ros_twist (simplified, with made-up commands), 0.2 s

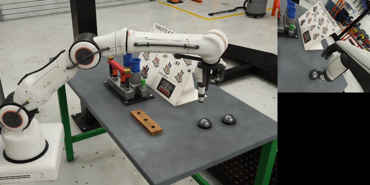R 767 67 147, 1 4 -100, 34 94 4, 69, tips 21 21 176, 34 112 178, 9 112 178, -14 57 93, -31 55 84. Base. Camera 401 -1045 764, 9 87 -48, 99 -10 0

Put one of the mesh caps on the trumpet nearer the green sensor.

twist: {linear: {x: 0.070, y: -0.095, z: -0.174}, angular: {x: 0.00, y: 0.00, z: 0.00}}
gripper: {position: 0.070}
thumb: {thumb_x: 0.000, thumb_y: 0.000, thumb_z: 0.000}
index: {index_x: 0.000, index_y: 0.000, index_z: 0.000}
middle: {middle_x: 0.000, middle_y: 0.000, middle_z: 0.000}
ring: {ring_x: 0.000, ring_y: 0.000, ring_z: 0.000}
little: {little_x: 0.000, little_y: 0.000, little_z: 0.000}
cmd_vel: {linear: {x: 0.000, y: 0.000}, angular: {z: 0.00}}
